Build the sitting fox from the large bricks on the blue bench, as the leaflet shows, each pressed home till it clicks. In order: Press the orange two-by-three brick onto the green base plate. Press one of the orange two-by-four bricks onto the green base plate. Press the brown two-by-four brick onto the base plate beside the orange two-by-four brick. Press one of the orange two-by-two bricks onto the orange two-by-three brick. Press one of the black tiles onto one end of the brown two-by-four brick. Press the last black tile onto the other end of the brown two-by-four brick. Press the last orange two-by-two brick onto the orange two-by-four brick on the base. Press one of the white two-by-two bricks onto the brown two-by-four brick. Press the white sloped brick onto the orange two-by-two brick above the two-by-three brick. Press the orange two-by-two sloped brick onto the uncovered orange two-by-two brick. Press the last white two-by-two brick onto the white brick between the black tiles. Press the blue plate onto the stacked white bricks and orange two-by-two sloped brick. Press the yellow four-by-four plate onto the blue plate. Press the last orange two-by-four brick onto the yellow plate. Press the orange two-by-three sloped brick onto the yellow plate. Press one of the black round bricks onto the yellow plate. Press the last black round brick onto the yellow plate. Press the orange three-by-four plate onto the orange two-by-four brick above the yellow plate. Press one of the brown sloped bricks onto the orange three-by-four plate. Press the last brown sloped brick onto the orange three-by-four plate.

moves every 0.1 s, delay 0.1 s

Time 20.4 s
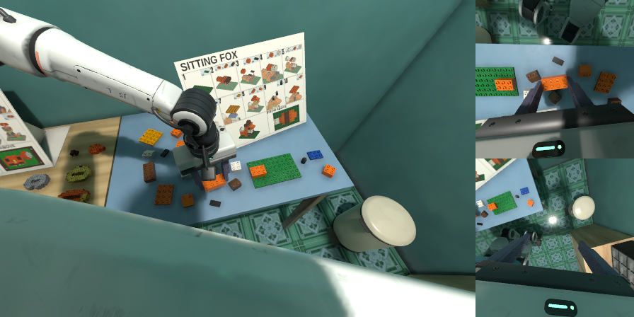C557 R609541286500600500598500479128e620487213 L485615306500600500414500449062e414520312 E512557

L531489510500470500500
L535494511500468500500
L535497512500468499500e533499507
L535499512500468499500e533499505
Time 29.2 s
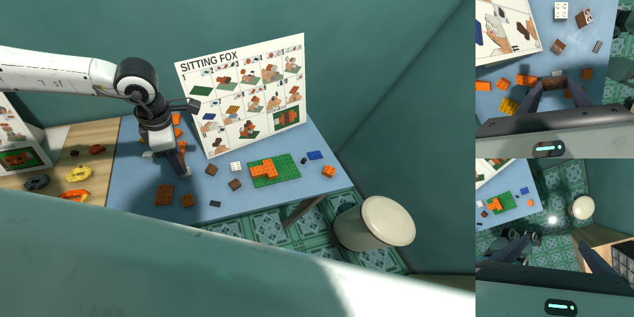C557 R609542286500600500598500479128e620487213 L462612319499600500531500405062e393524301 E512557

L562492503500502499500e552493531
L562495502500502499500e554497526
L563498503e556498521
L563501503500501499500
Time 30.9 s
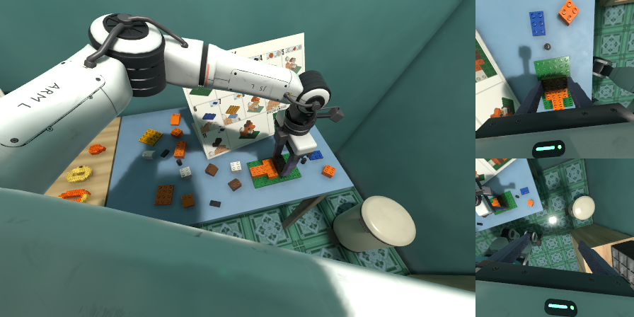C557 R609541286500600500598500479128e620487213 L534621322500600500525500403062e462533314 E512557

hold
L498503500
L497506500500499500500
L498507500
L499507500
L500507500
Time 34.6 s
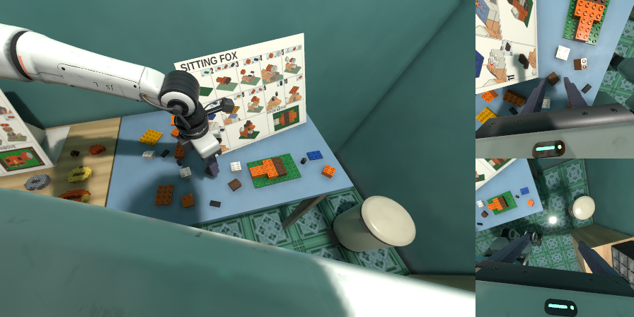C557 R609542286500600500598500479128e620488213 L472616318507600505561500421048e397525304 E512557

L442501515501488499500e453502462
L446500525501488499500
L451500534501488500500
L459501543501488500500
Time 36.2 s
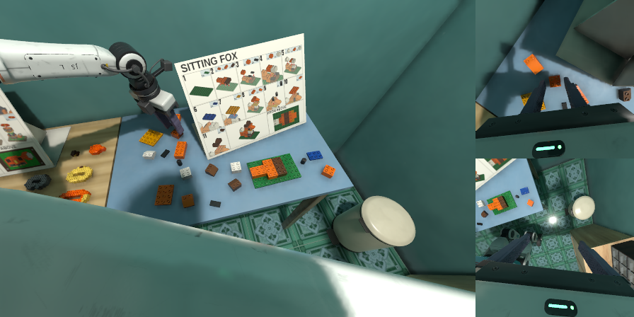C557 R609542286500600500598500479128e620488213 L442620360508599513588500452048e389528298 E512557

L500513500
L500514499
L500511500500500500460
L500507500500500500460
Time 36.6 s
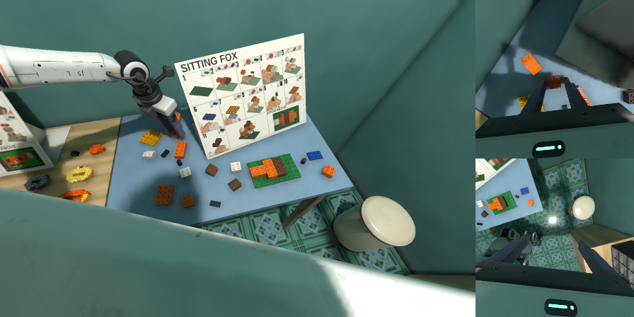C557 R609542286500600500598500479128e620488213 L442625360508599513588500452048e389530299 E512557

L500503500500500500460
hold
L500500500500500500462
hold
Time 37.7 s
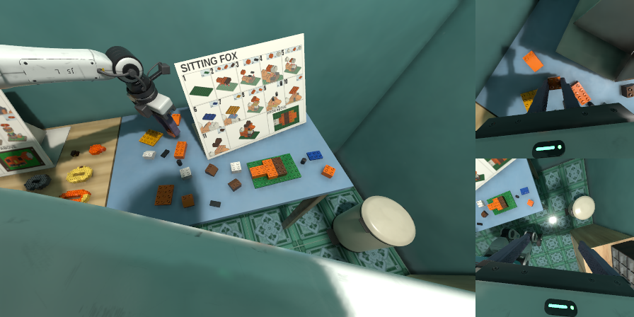C557 R609542286500600500598500479128e620488213 L438619356508599513585500448030e385528295 E512557

L498491463500510500500
L511495452499512500500
L524498448499513501500e490497488
L533499448499514500500e499496498
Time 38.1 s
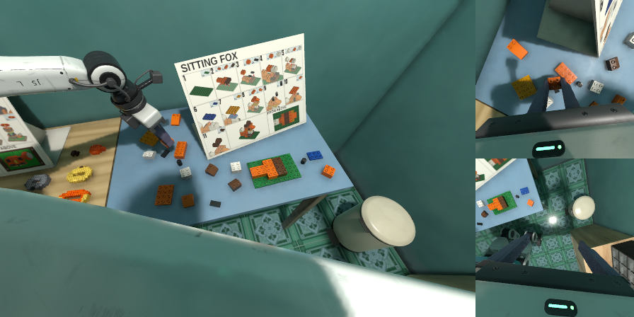C557 R609542286500600500598500479128e620488213 L442616337510599512575500434030e377528286 E512557

L542499454499514500500e509496511
L549499462499514500500e520494524
L556498472499514500500
L560497481499514499500
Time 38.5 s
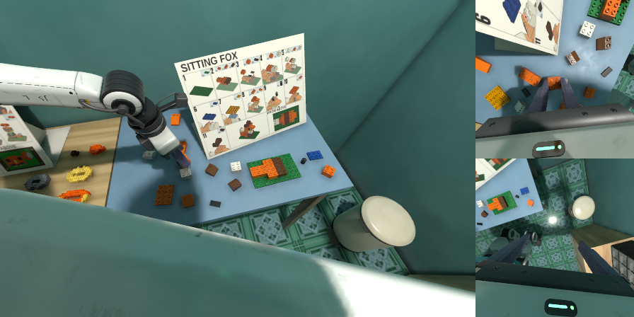C557 R609542286500600500598500479128e620488213 L463616320512599510559501420030e386526296 E512557

L562498489499514499500
L563497495500514499500e554495534
L563497498500514499500e559496529
L562496500500514499500e555498522
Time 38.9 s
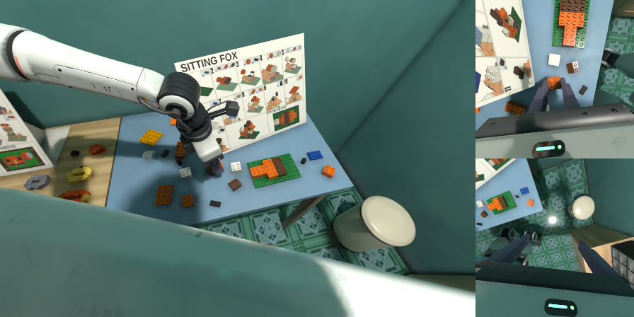C557 R609542286500600500598500479128e620487213 L491614316513599506541500409030e410524311 E512557

L555498501500513499500
L547501501501510499500
L534504501501506499500
L522506501500503499500
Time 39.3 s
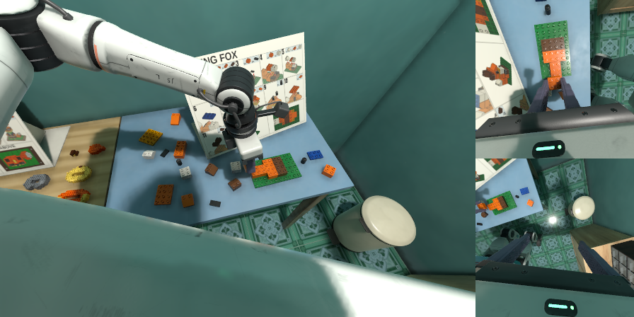C557 R609541286500600500598500479128e620487213 L511614317514599504526500404030e430525316 E512557

L510504501
L503501500
L500500500
hold
hold
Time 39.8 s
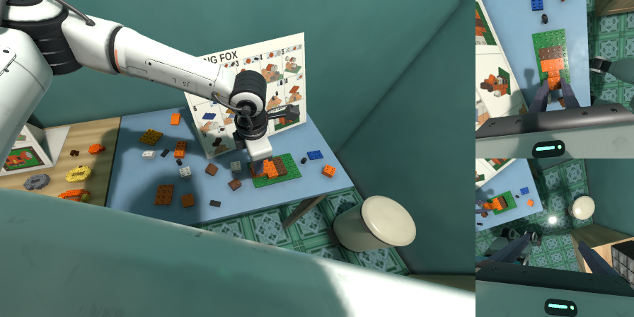C557 R609541286500600500598500479128e620487213 L514615317515599504526500403030e432526317 E512557

L499503500
L499506500
L499507500
L499507500
L500507500
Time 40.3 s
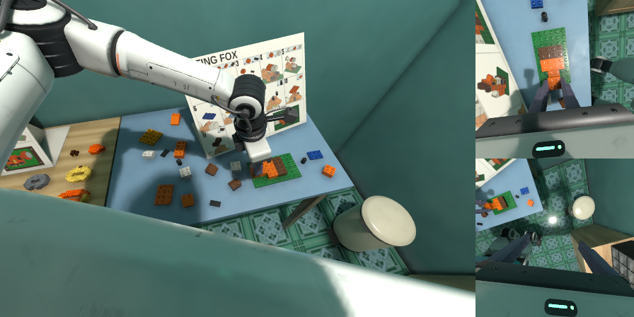C557 R609541286500600500598500479128e620487213 L514618317515599504526500403030e432527317 E512557

L500507500
L500509500
L499511500
hold
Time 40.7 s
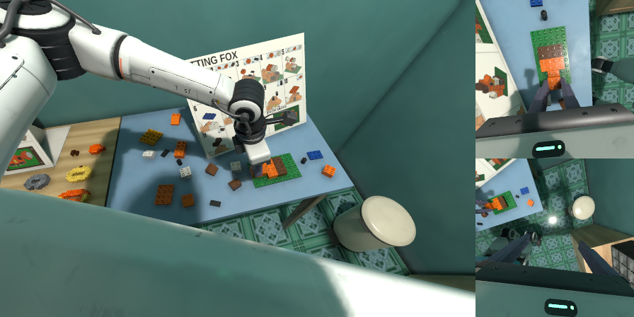C557 R609541286500600500598500479128e620487213 L514619317515599504526500403030e433528317 E512557

L499509500
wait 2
L499505500
L499500500500500500510
L499499500500500500508
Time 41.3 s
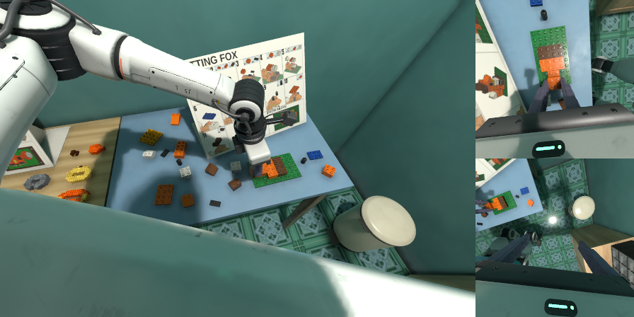C557 R609541286500600500598500479128e620487213 L513619317515599504526500403030e432528317 E512557

L500498500
hold
hold
hold
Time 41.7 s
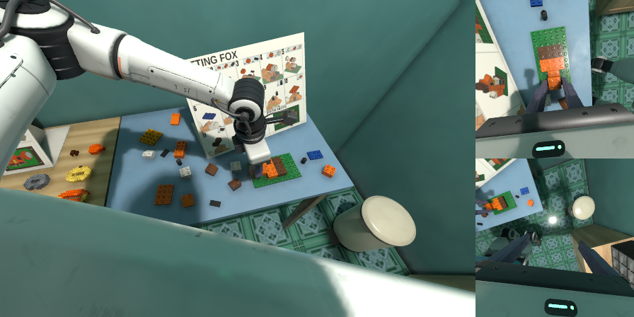C557 R609541286500600500598500479128e620487213 L514618317515599504526500403038e432528317 E512557

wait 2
L499490500
L496482500500499500500
L484484502500496501500e485486497
L469491504499492502497
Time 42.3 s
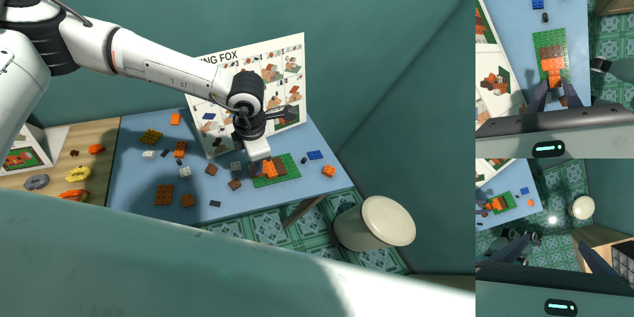C557 R609541286500600500598500479128e620487213 L512614317515599504527500404038e429524316 E512557

L455497506499487502500
L445501507499484503500
L442503507498483503497
L443504507498482503497e455498481
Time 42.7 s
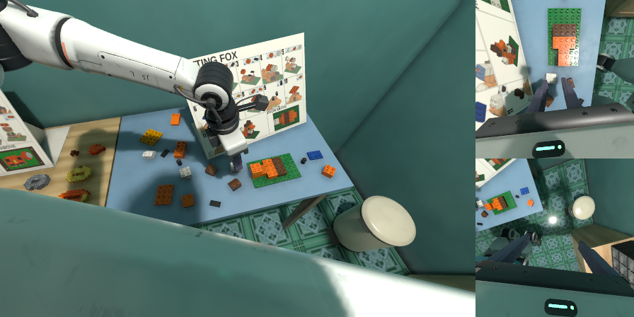C557 R609541286500600500598500479128e620487213 L491613319511599506546500411034e410523311 E512557

L442504508498482504500e459498479
L442504509498482504500e462500477
L443504510497482503500
L444504513497483503500
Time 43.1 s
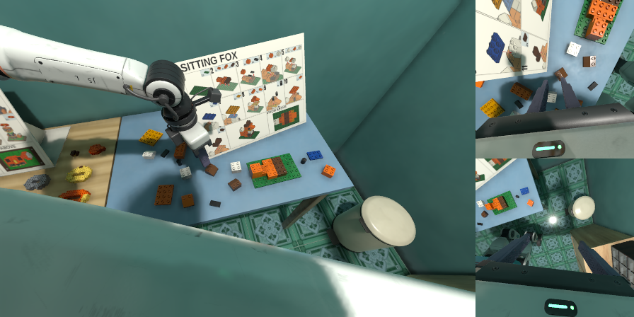C557 R609542286500600500598500479128e620488213 L466614323506600505569500427032e391524300 E512557

L446504517497483503500
L450503521498483503500
L458504522498485503500
L468506522498488502500
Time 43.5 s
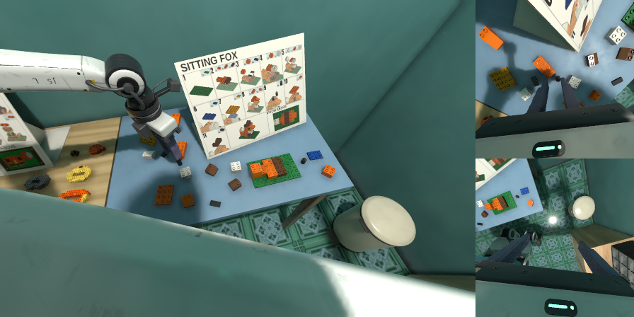C557 R609541286500600500598500479128e620488213 L443616331502600502585499447032e381526291 E512557

L478508517499493501500
L487509510500496501500e501499501
L494506505
hold
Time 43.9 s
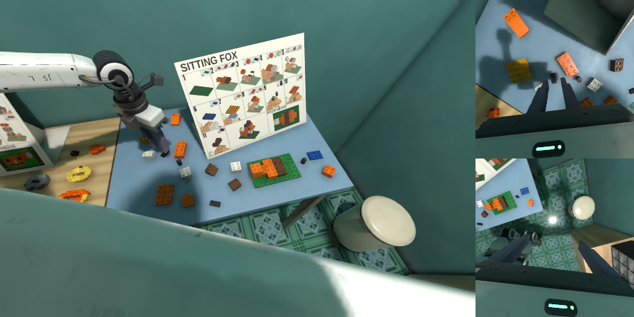C557 R609542286500600500598500479128e620487213 L435620337500600500590500456032e381527291 E512557

hold
hold
L500508500
L501516499500499500500
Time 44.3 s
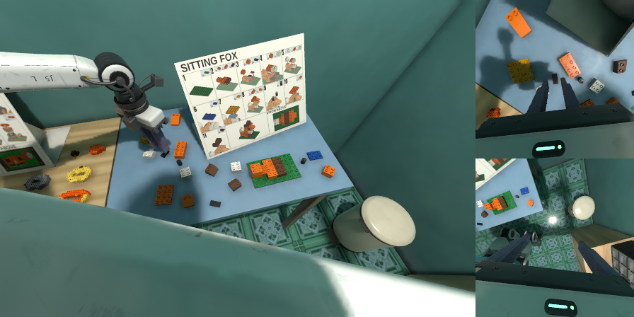C557 R609542286500600500598500479128e620488213 L435621338500600500590500456032e381527291 E512557

L501517499
L500514500
L500508500
L500503500
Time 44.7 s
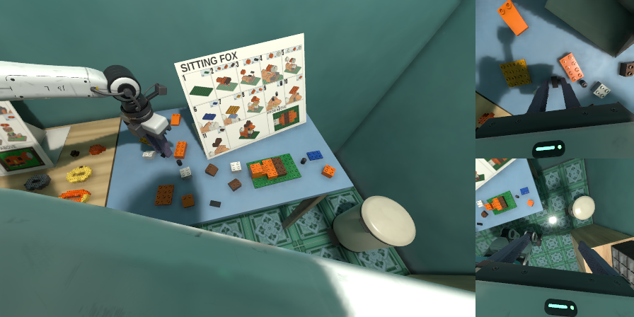C557 R609542286500600500598500479128e620488213 L435627337500600500590500457032e383529293 E512557

hold
L500500500500500500480
hold
hold
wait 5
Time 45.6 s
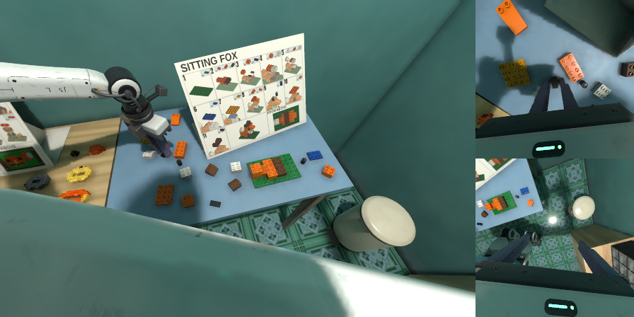C557 R609542286500600500598500479128e620488213 L435627337500600500590500457015e383529293 E512557

hold
hold
L503488498500502500496
L509475494500504500500
L521469484500508500500
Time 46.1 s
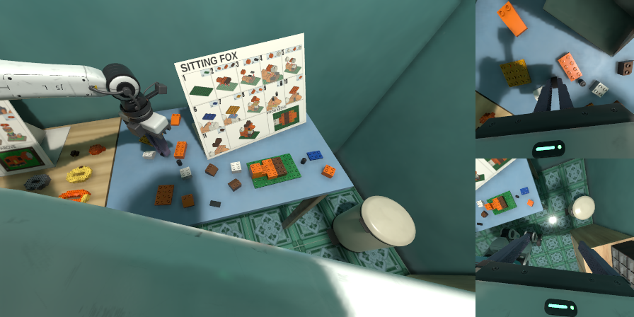C557 R609542286500600500598500479128e620488213 L437622336500600500589500454015e382528292 E512557

L533469476500512500500
L542473472499513500500e515485513
L548479472499514500500
L553485477499514500500
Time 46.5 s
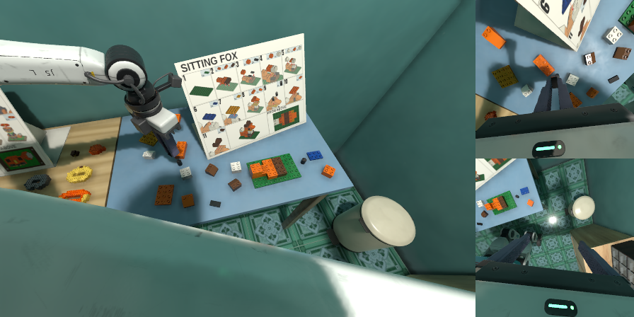C557 R609542286500600500598500479128e620487213 L454610325500600501579501438015e387522297 E512557

L557490484499514500500
L559495492499514499500
L560498498500514499500e553494527
L561500503500514499500
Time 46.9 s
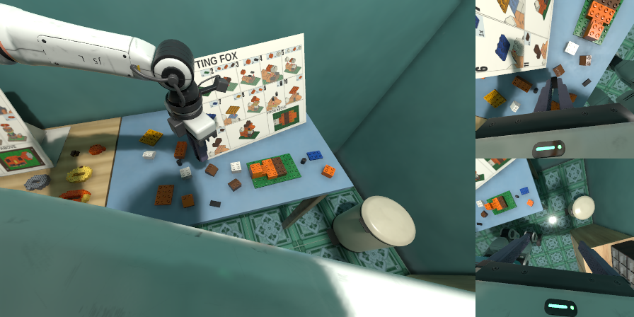C557 R609542286500600500598500479128e620487213 L479607320499600500564500423015e409519310 E512557

L561501507500514499500
L560503508500514499500
L560504509501514499500
L559506510501514499500
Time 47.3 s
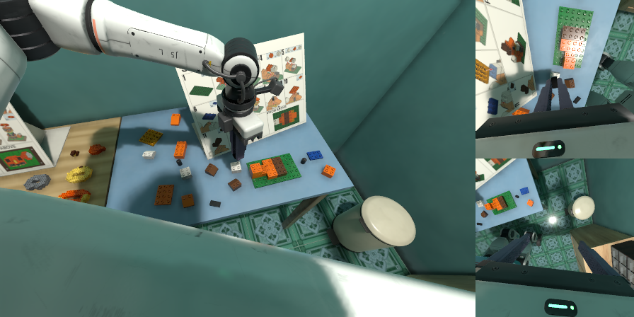C557 R609542286500600500598500479128e620487213 L509608324499600499543500410015e435521316 E512557

L557508510501514499500
L550511509501512499500
L540514507501510499500
L525517506501506498500
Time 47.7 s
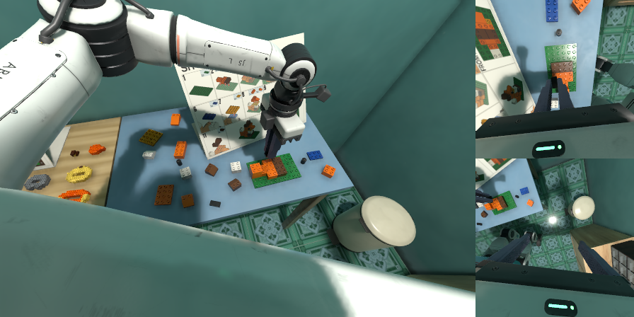C557 R609542286500600500598500479128e620487213 L528613326499600499528500404015e457528315 E512557

L512517504501503499500
L504510503
L501503502
hold
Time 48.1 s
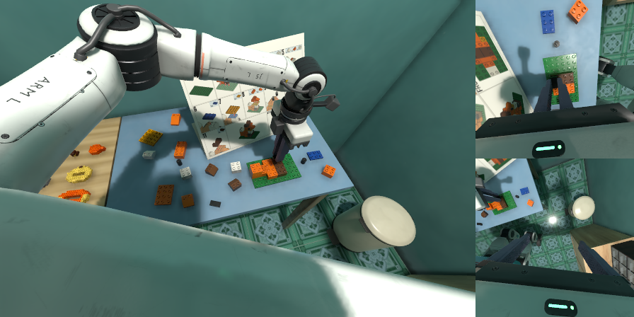C557 R609542286500600500598500479128e620487213 L532617327500600500526500403015e460531314 E512557

hold
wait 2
L499503500
L498506501
L499507501
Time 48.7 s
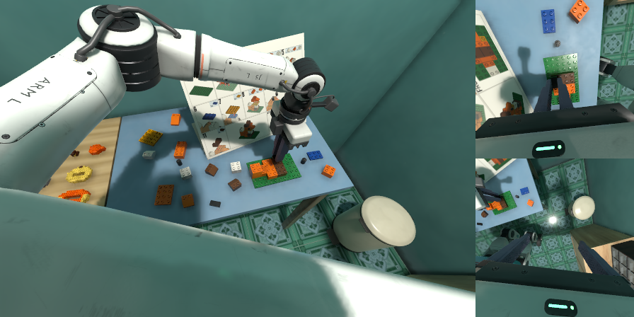C557 R609542286500600500598500479128e620487213 L531618327499600500526500403015e460531314 E512557

L500507500
L500508500
L500509500
L500509500
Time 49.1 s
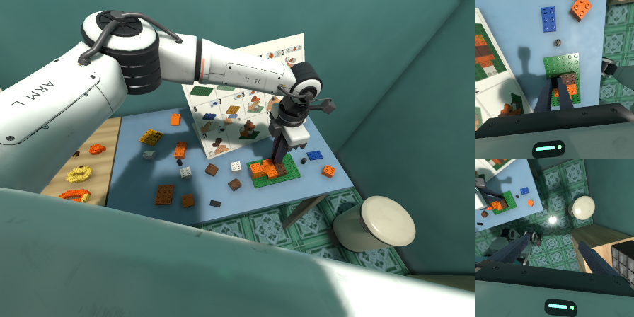C557 R609542286500600500598500479128e620488213 L531621328500600500526500403015e460533315 E512557

hold
L500506500500500500500
hold
L500505500
L500503500
L500500500500500500510
L500499500500500500508
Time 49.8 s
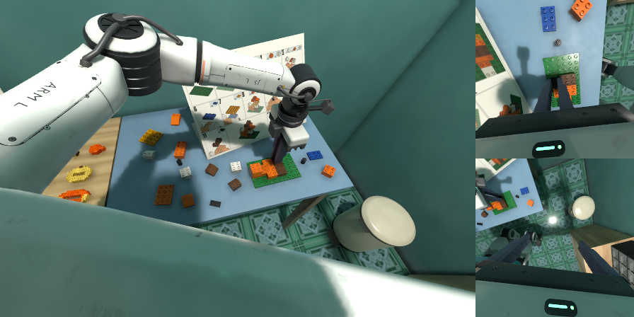C557 R609542286500600500598500479128e620488213 L531621328500600499526500403015e460533314 E512557

L500498500
hold
hold
hold
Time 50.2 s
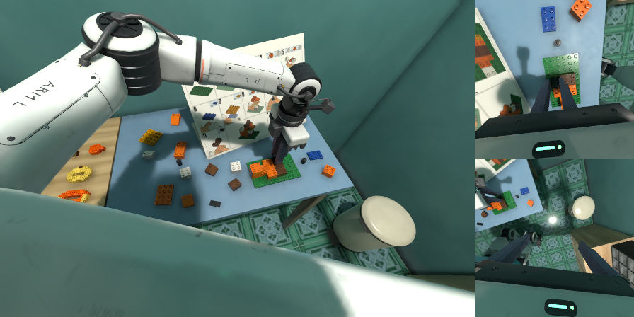C557 R609542286500600500598500479128e620487213 L531620328500600500526500403023e460533314 E512557

hold
hold
L500496500
L500492499500500500477
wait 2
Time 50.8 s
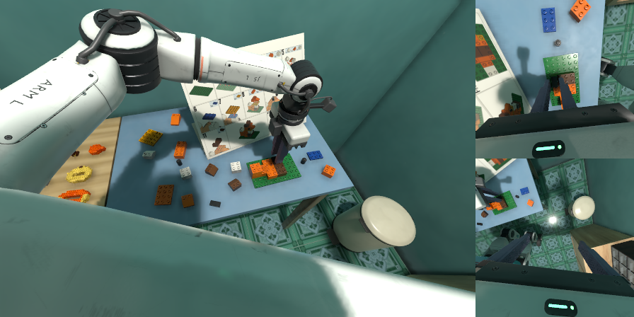C557 R609542286500600500598500479128e620487213 L531618327500600500526500403019e460531315 E512557

L500500500
L500501500
L501503500
L500506500
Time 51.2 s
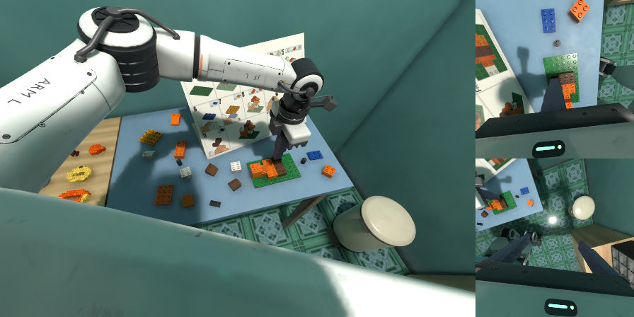C557 R609542286500600500598500479128e620487213 L531618327500600500526500403000e460532314 E512557

L500507500
L500506500
L500506500
L500507501
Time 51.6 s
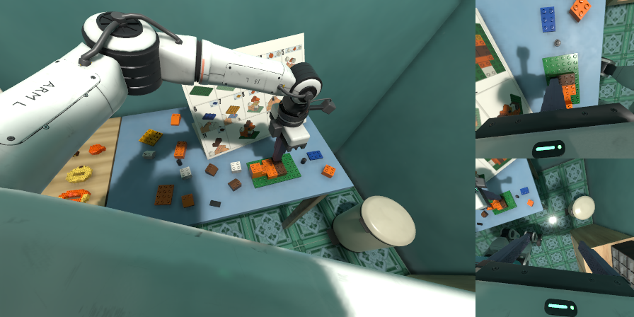C557 R609542286500600500598500479128e620487213 L531620327500600500526500403000e460533315 E512557

hold
hold
L500501500e501497501
Re500498500 L500495501e500492500
L500494500e499494500
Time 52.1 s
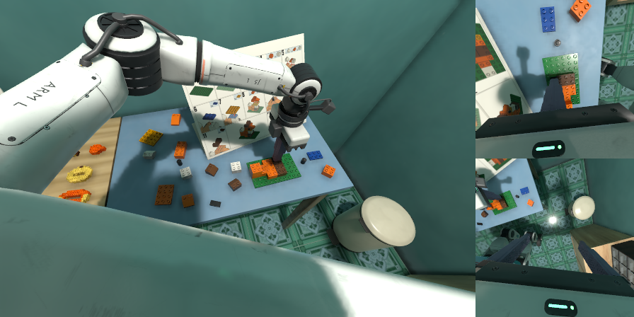C557 R609542286500600500598500479128e620488213 L531620327500600499526499403000e460532314 E512557

hold
hold
L500499501
L499498500
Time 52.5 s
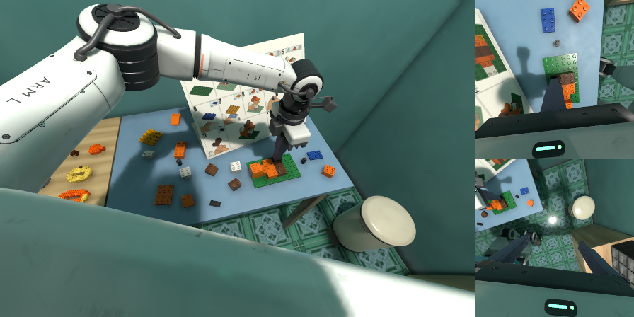C557 R609541286500600500598500479128e620487213 L531618327500600500526500403000e460531314 E512557

L493493495501502500500
L485486489501504500513
L474483482500507500500
L465483475499509500528
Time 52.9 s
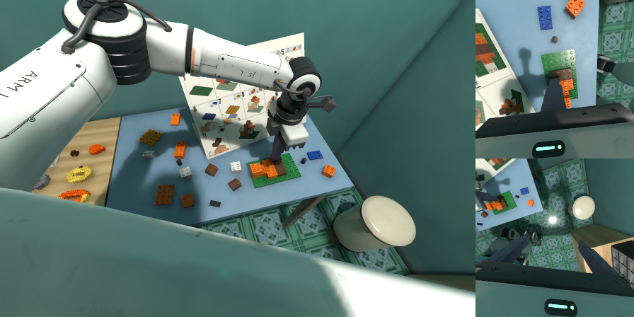C557 R609541286500600500598500479128e620487213 L526614324500600501521501402000e452526316 E512557

L459485470499511500500
L457489468499512501526
L455497467499512501500
L455504467499512501500
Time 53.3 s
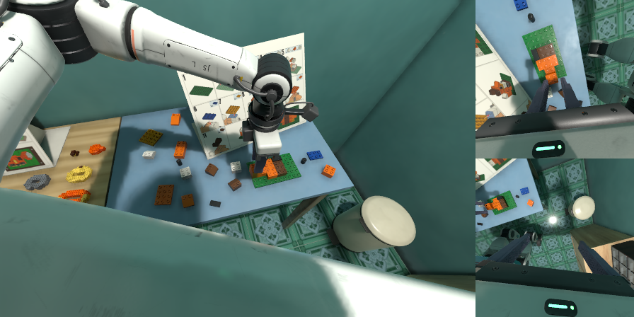C557 R609542286500600500598500479128e620487213 L506609309501600501502501400032e434520316 E512557

L456510468499512501500
L459515469499511501500
L465517473499510501500e474504496
L472516479499508501500
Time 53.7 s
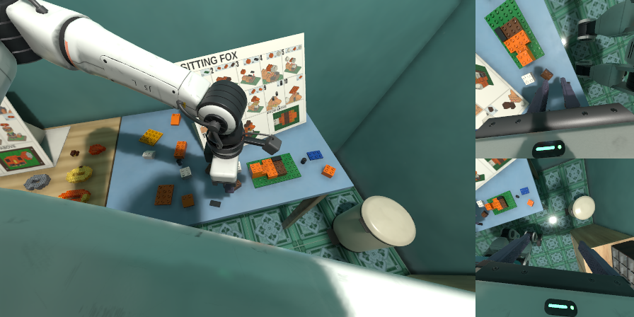C557 R609542286500600500598500479128e620487213 L490614297500600500487500401032e420522314 E512557

L481514486500505500500
L488513491500503500500
L494508496
hold
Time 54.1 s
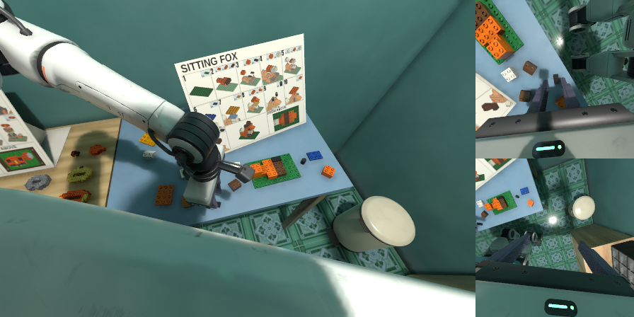C557 R609542286500600500598500479128e620488213 L482620292500600500480500402032e416525313 E512557

hold
L500507500500501500500
L500515500500502500500
L499517500
